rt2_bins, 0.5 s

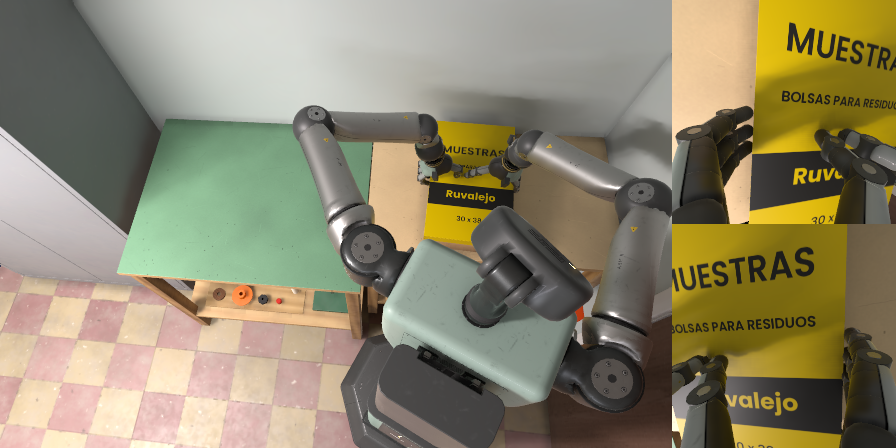R 603 97 914, 17 18 -97, 37 -92 -11, 126, tips 0 -76 145, 23 74 147, 0 74 146, -23 74 147. L 545 241 906, 31 -15 -94, 35 -90 26, 70, tips 0 45 145, 23 -43 147, 0 -43 146, -23 -43 146. Base. Camera -226 70 2150, 34 27 -90, 51 -86 -6

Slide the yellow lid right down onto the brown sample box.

0 129 127 122 127 127 130 0 128 128 128 128 128 128 128 128 128 128 128 128 128 127 121 126 127 128 119 128 128 128 128 128 128 128 128 128 128 129 128 128 128 128
